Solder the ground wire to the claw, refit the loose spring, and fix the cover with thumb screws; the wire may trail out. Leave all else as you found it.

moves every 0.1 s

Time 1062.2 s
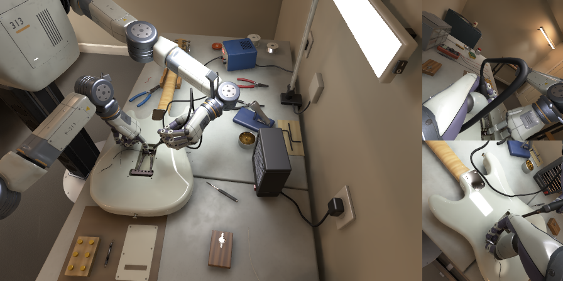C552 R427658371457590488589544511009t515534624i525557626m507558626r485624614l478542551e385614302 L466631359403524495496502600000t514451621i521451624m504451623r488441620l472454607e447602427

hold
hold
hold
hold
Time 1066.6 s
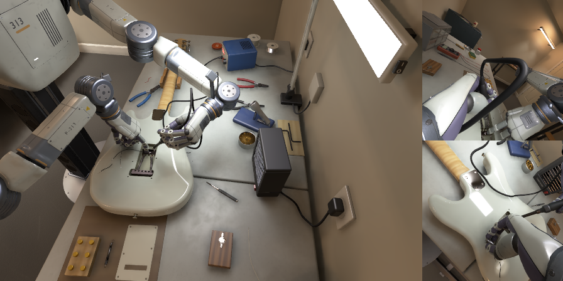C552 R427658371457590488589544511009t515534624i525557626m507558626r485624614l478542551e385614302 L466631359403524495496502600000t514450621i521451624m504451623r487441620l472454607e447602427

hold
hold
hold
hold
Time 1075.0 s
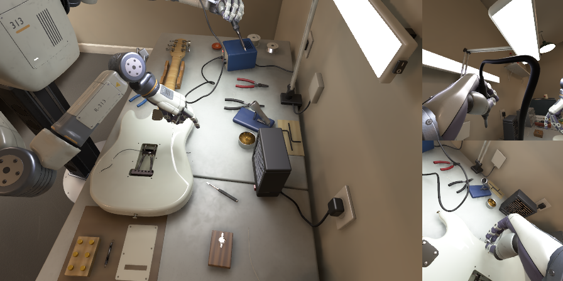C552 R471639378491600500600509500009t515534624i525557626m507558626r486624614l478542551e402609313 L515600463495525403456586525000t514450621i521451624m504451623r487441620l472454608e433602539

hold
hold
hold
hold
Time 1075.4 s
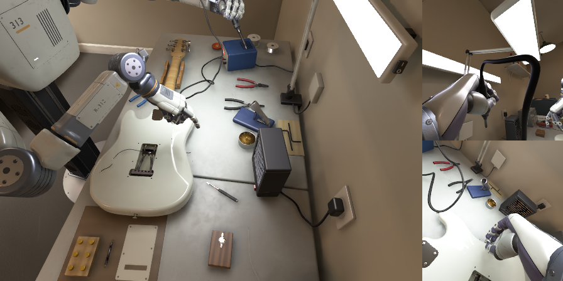C552 R471639378491600500600509500009t515534624i525557626m507558626r486624614l478542551e402609313 L516601465495525403456586524000t514450621i521451624m504451623r487441620l472454608e433602539

hold
hold
hold
hold
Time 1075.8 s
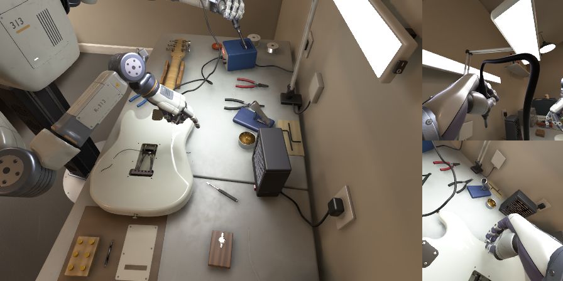C552 R471639378491600500600509500009t515534624i525557626m507558626r486624614l478542551e402609313 L516601465495525403456586525000t514450621i521451624m504451623r487441620l472454608e433602539

hold
hold
hold
hold
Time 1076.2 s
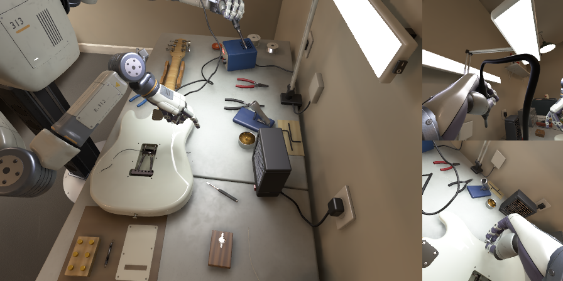C552 R471639378491600500600509500009t515534624i525557626m507558626r486624614l478542551e402609313 L516601465495525403456586525000t514450621i521451624m504451623r487441620l472454608e433602539

hold
hold
hold
hold
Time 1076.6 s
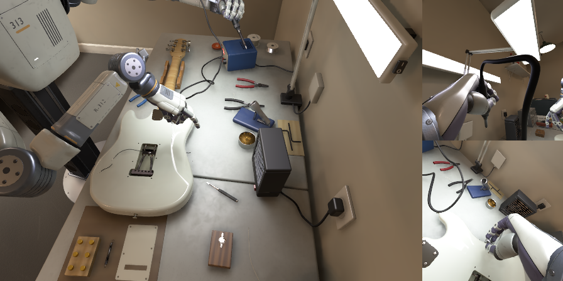C552 R471639378491600500600509500009t515534624i525557626m507558626r486624614l478542551e402609313 L516601465495525403456586525000t514450621i521451624m504451623r487441620l472454608e433602539

hold
L501498509
L501496520
L502492534
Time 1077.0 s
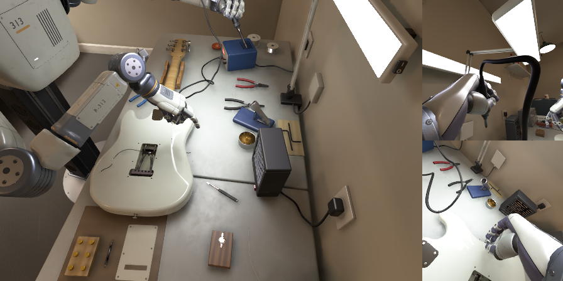C552 R471639378491600501600509500009t515534624i525557626m507558626r486624614l478542551e402609313 L516600468495525403456586525000t514450621i521451624m504451623r487441620l472454608e433601539

R501500501 L503491542
R509500505500502500500 L503489548
R520501511500503499500 L503490548
R534501519500505498500 L503490548
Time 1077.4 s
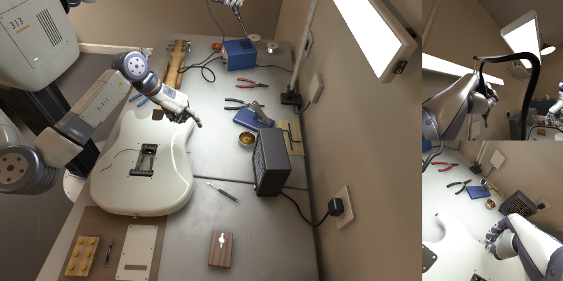C552 R474639380491600501600509498009t515534624i525557626m507558626r486624614l478542551e405609315 L517596484495525403456586525000t514450621i521451624m504451623r487441620l472454608e432599541

R543502525499506497500 L504491547
R548503528499507497500 L503492540
R549504529499507497500 L502494530
R547509529500507497500e525494544 L501496517
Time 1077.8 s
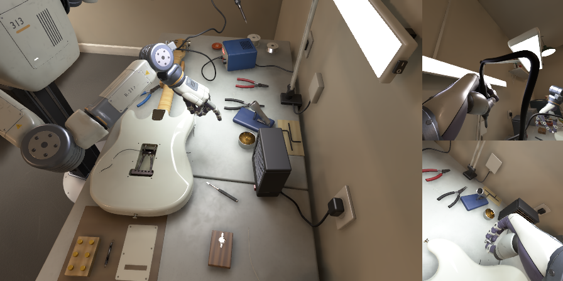C552 R491640389494600500599506490009t515534624i525557626m507558626r486624614l478542551e415608329 L519593500495525403456586524000t514450621i521451624m504451623r487441620l472454608e434597539

R543516531500507496500
R536525532500506496500
R529531533500505497500
R522530529500504498500e510501538
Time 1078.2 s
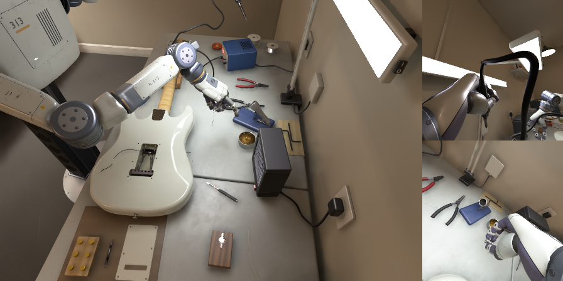C552 R506648401498600501598502482009t515534624i525557626m507558626r486624614l478542551e422608347 L519593501495525403456586525000t514450621i521451624m504451623r487441620l472454608e435597539

R516525522499504498500e508495528
R509514512e505494515
hold
hold
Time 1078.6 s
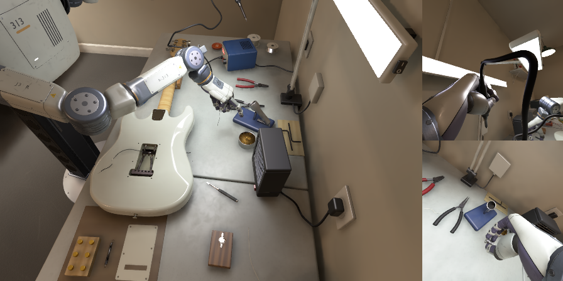C552 R510655407499600500598501479009t515534624i525557626m507558626r486624614l478542551e425606354 L519593501495525403456586525000t514450621i521451624m504451623r487441620l472454608e435597539

hold
hold
hold
hold
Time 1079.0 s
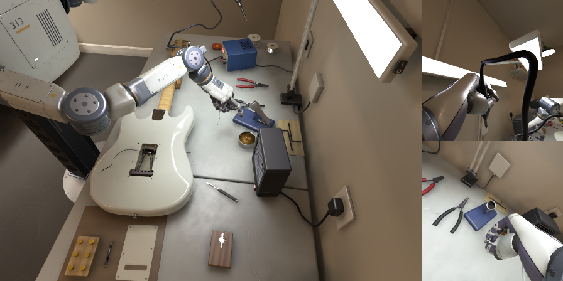C552 R510654406500600500598500479009t515534624i525557626m507558626r486624614l478542551e425606354 L519593501495525403456586525000t514450621i521451624m504451623r487441620l472454608e435597539

hold
R500500500
hold
hold
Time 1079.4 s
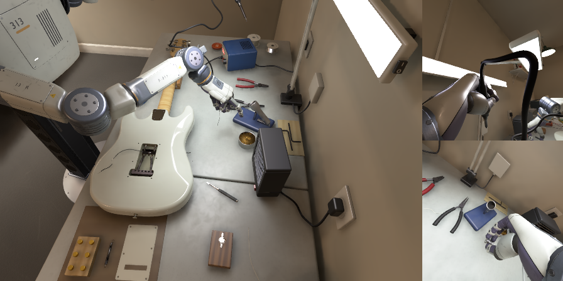C552 R510655406500600500598500479009t515534624i525557626m507558626r486624614l478542551e425606354 L519593501495525403456586525000t514450621i521451624m504451623r487441620l472454608e435597539

hold
hold
hold
R501509502e500499502
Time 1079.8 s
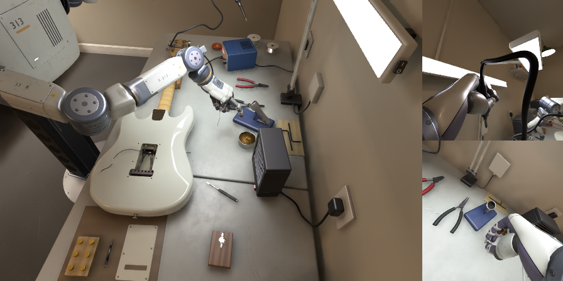C552 R510655406500600500598500479009t515534624i525557626m507558626r486624614l478542551e425606354 L519593501495525403456586525000t514450621i521451624m504451623r487441620l472454608e435597539

R501519505e501498505
R501530507e500504509
R501534508e498509512
R500533506
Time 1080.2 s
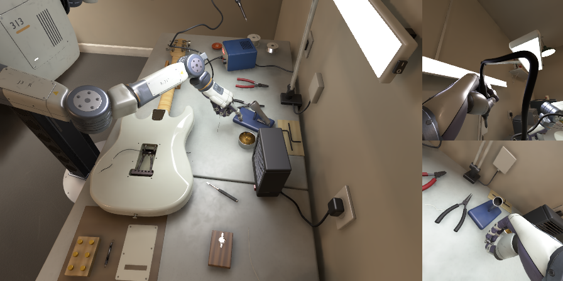C552 R511664408499600500598501479009t515534624i525557626m507558626r486624614l478542551e425608357 L519593501495525403456586525000t514450621i521451624m504451623r487441620l472454608e435597539

R500527504
R500522501 Lr502508497
R500519501
R500512500
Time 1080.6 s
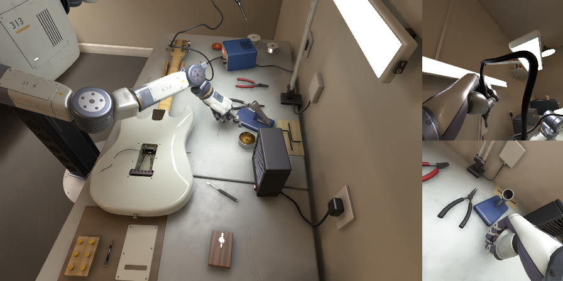C552 R511673410499600500598501479009t515534624i525557626m507558626r486624614l478542551e424612361 L519593501495525403456586525000t514450621i521451624m504451623r488441620l472454608e435597539

hold
hold
hold
R500501500
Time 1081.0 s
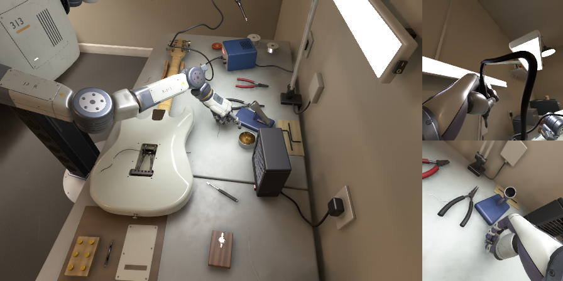C552 R511674409500600500598500479009t515534624i525557626m507558626r486624614l478542551e423612361 L519593501495525403456586525000t514450621i521451624m504451623r488441620l472454608e435597539

R500503500
R500504500
R500505500
R500505500
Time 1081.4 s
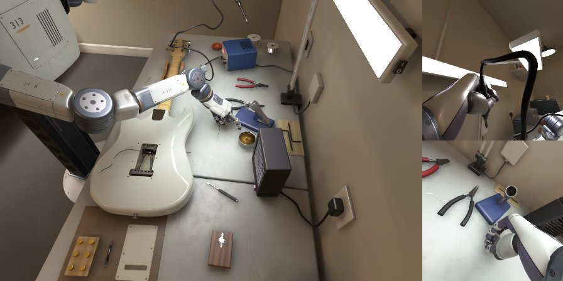C552 R511676410500600500598500479008t515534624i525557626m507558626r486624614l478542551e423613362 L519593501495525403456586525000t514450621i521451624m504451623r488441620l472454608e435597539

R500500500
Ri499497499
hold
hold
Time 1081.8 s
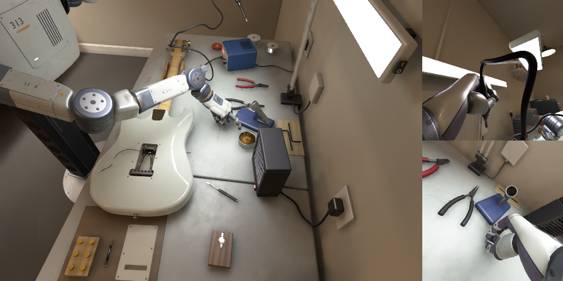C552 R511676410500600500598500479009t515534624i525557626m507558626r486624614l478542551e423613362 L519593501495525403456586525000t514450621i521451624m504451623r488441620l472454608e435597539

hold
hold
Rt500507498i500499500m500498499
Rt499495500i500502500m501503500
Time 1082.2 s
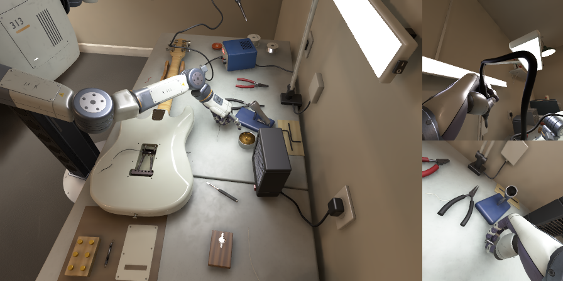C552 R511675410500600500598500479009t515534624i525557626m508558626r486624614l478542551e423613362 L519593501495525403456586525000t514450621i521451624m504451623r488441620l472454608e435597539

Rt500496499i500503500
Rt500496499m501503499
Rt500494500i499503500m500503500
Rt499496500i500503500m500503500
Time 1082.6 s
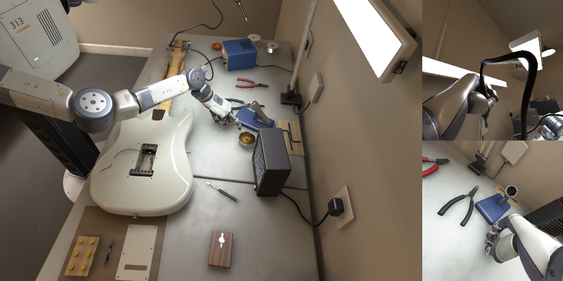C552 R511675409500600500598500479017t515529624i524560626m509562625r486624614l478542551e423613362 L519593501495525403456586525000t514450621i521451624m504451623r488441620l472454608e435597539

Rm500504500
Rt499500500i502504500m500503500
Ri502504501
Ri502503501
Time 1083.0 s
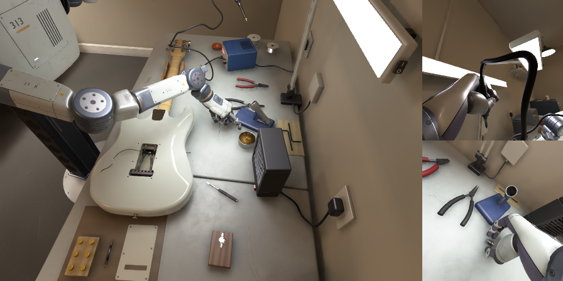C552 R511675409500600500598500479023t514527624i525564626m508566626r486624614l478542551e423613362 L519593501495525403456586525000t514450621i521451624m504451623r488441620l472454608e435597539

Ri501500500
Ri501499500
Ri500498500
Ri499498500
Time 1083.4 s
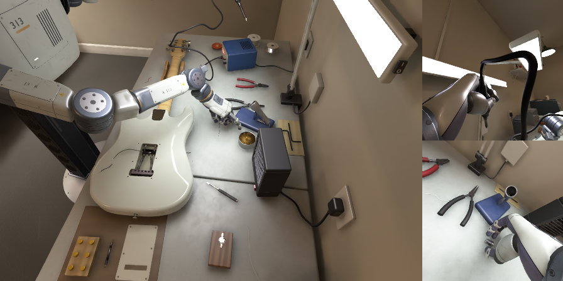C552 R511675409500600500598500479023t514527624i527564627m508566626r486624614l478542551e423613362 L519593501495525403456586525000t514450621i521451624m504451623r488441620l472454608e435597539

R499495500i498498500
R499485500
R500474499i499502500m499500500
R499468498i499503500m499501500e505485489
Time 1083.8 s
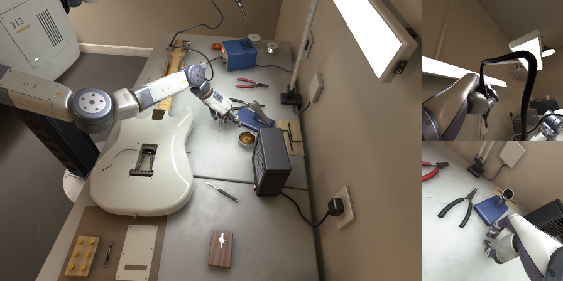C552 R511671409500600500598500479022t514527624i525562627m508566626r486624614l478542551e424611360 L519593501495525403456586525000t514450621i521451624m504451623r488441620l472454608e435597539

R496462495m499501500e506476481
R492455492i499503500m499501500e505471474
R488450487m499501500e502473469
R485447484i499503500m499500500e500475469 Ll502501499
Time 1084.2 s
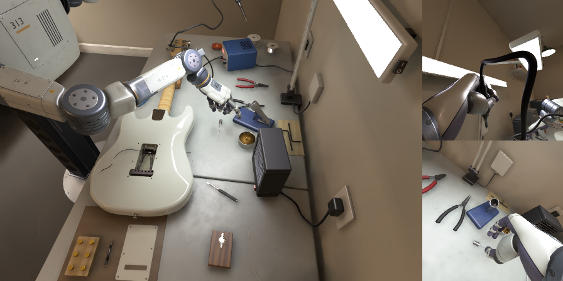C552 R508655407500600500598500479025t514527624i524566627m507567626r486624614l478542551e426602352 L519593501495525403456586524000t514450621i521451624m504451623r488441620l472454608e435597539

R483449479501499500500m499500500e497478465
R479455472500498500500i499503500m499500500e492480459
R475466463500497501500i499502500m499500500e486486453
R471477456500496501500i499501500m499500500e479498450
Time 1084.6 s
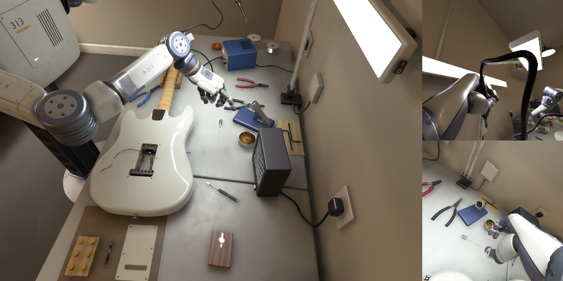C552 R500638397500600500598500481026t514527624i522569627m505567626r486624614l478542551e423595337 L519593502495525403456586524000t514450621i521451624m504451623r488441620l472454607e435597539

R469488452500495501500m499500500e473504448 L498502494
R468495450500494500500e468507448 L496506483501499499500
R468498450500494500500e464502448 L493511469502497498500
R468499450500494500500e461500451 L490515457503496498500
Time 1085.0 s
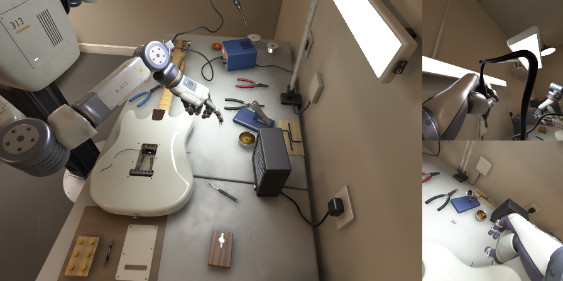C552 R488635379501600500599500488027t514527624i522569627m504567626r486624614l478542551e411596317 L518595496497526403457587525000t514450621i521451624m504451623r488441620l472454607e432597541

R468499451500494501500 L487518449503496498500
R468499450500494501500 L487519446503496497500
R468499450500494501500 L487520445503495497500
R468499450500494500500 L487519446503495497500
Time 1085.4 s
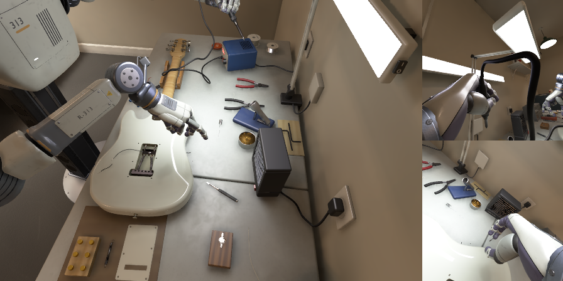C552 R476635361500600500600500495027t514527624i522569627m504567626r486624614l478542551e395596301 L513602477503530405458587526000t514450621i521451624m504451623r488441620l472454607e426598545

R468499450500494500500e448491466 L487519445503495497500
R468499450500494500500 L487519445503495497500
R469499451500495500500 L487519445503496497500
R468499450500495500500 L487520445503496497500
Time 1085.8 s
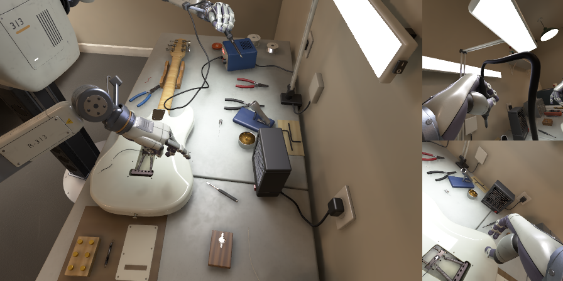C552 R464634343500600500600500503027t514527624i522569627m504567626r486624614l478542551e374593290 L508609456510533406460588526000t514450621i521451624m504451623r488441620l472454607e426602544

R468499450500494501500 L490521446502496497500
R468499450500494501500 L494524447502496498500t513468478
R469498450500494500500 L502528450502497498500
R468499449500495500500 L511533454
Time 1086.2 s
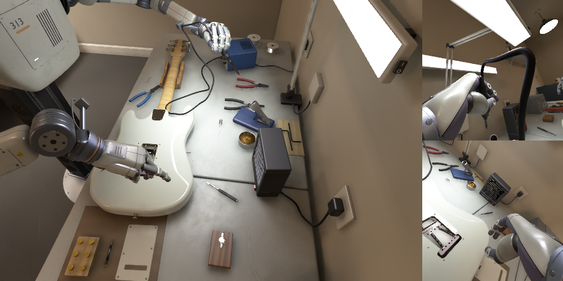C552 R452634325500600500599500510027t514527624i522569627m504567626r486624614l478542551e354589285 L506618437516535408461588527000t514450621i521451624m504451623r488441620l472454607e429612538

R468499449500495500500 L516532462
R468499450500494500500 L515527470
R471499454500494500500 L510518481
R474498460500495500500 L505509491
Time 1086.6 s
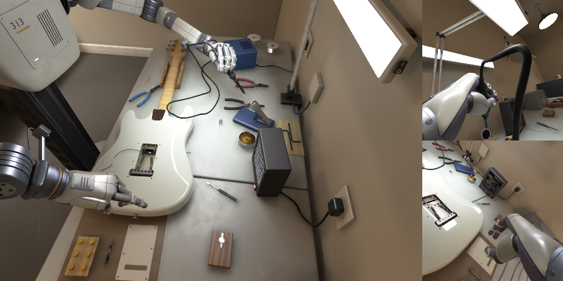C552 R440633306500600500598500518027t514527624i522569627m504567626r486624614l478542551e336584284 L511629424516535408462588527000t514450621i521451624m504451623r488441620l472454607e435621527

R482499472500497500500 L502502498500499500500
R491499485
Lr500507497
hold
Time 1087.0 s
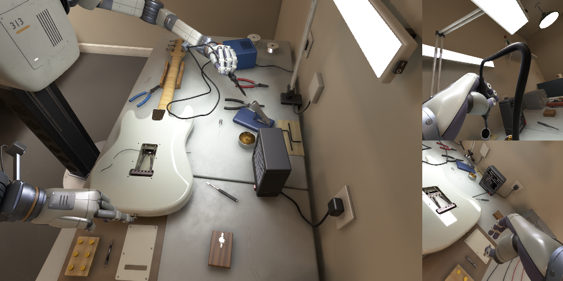C552 R435633299500600500598499520027t514527624i522569627m504567626r486624614l478542551e330582285 L511629424517535408462588527000t514450621i521451624m504451623r488441620l472454607e435621526

hold
L504506495501498499500
L508513490502496498500
L513518486502496498500
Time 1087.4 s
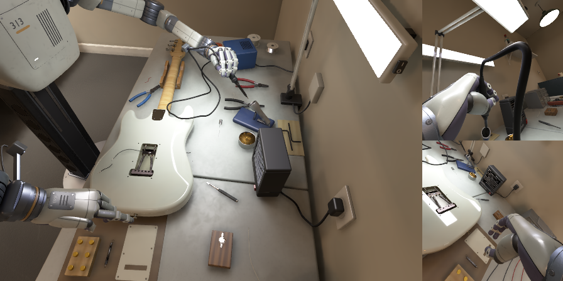C552 R435633299500600500598500520027t514527624i522569627m504567626r486624614l478542551e330583285 L513631422519536409462589527000t514450621i521451624m504451623r487442620l472455607e435623524

L515517487502497498500
L516517489
L515516490
L515515491
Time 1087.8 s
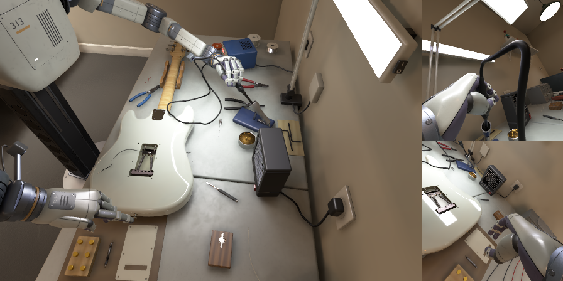C552 R435633299500600500598500520027t514527624i522569627m504567626r486624614l478542551e330583285 L518638418522537410463589528000t514450621i521451624m504451623r487442620l472455607e438627517

L513513491
L509508494
hold
hold
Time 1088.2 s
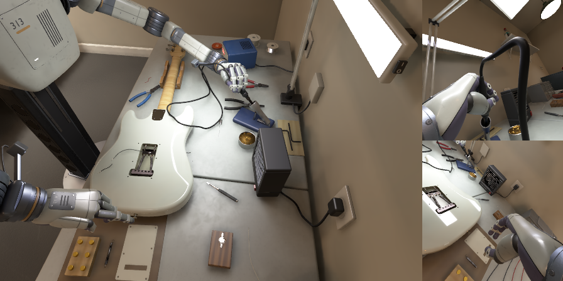C552 R435633299500600500598500520027t514527624i522569627m504567626r486624614l478542551e330583285 L522641415522537410463589528000t514450621i521451624m504451623r487442620l472455607e441628512

hold
hold
L501501500
L502502499
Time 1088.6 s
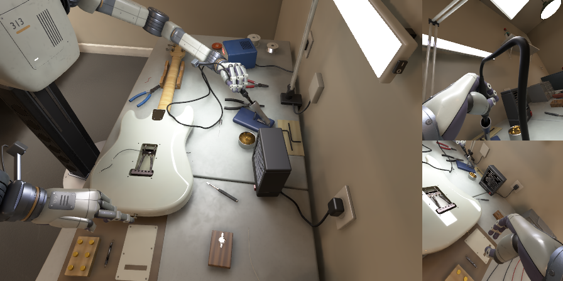C552 R435633299500600500598500520027t514527624i522569627m504567626r486624614l478542551e330583285 L522641415522537410463589528000t514450621i521451624m504451623r487442620l472455607e441628512

L503504498l501500500
L504504497
L505505498
L504504497
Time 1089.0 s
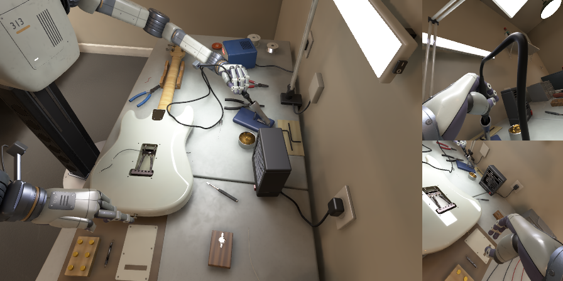C552 R435633299500600500598500520027t514527624i522569627m504567626r486624614l478542551e330583285 L523643415522537410463589528000t514450621i521451624m504451623r487442620l472454607e442628510

L504504497
L503504497
L504504498
L504504498
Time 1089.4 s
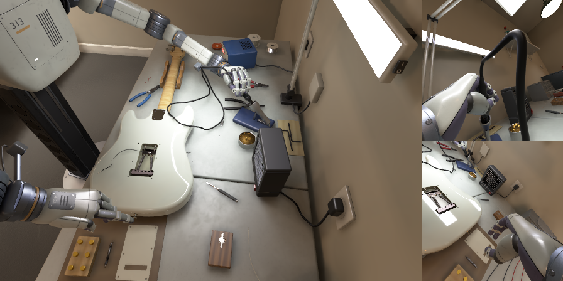C552 R435633299500600500598500520027t514527624i522569627m504567626r486624614l478542551e330583285 L525644414522537410463589528000t514450621i521451624m504451623r487442620l472454607e443629507

L504504497t513468479
L504504497
L504504497r502508497
L504504498
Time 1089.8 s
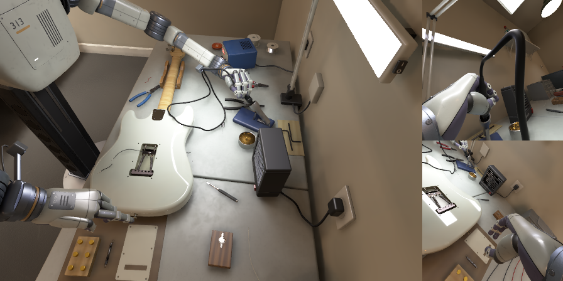C552 R435633299500600500598500520027t514527624i522569627m504567626r486624614l478542551e330583285 L526646412522537410463589528000t514450621i521451624m504451623r487441620l472454607e444629505

L504504498
L504504498
L504504497
L504504497
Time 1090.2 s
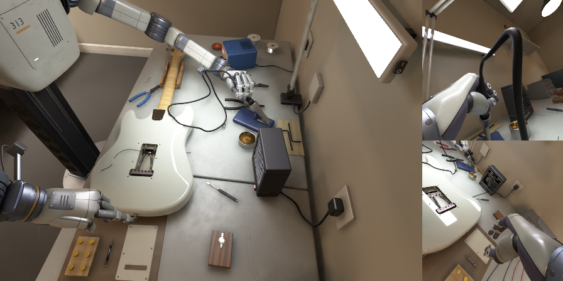C552 R435633299500600500598500520027t514527624i522569627m504567626r486624614l478542551e330583285 L528647412522537410463589528000t514450621i521451624m504451623r488441620l472454607e445629502

L504503498
hold
hold
hold
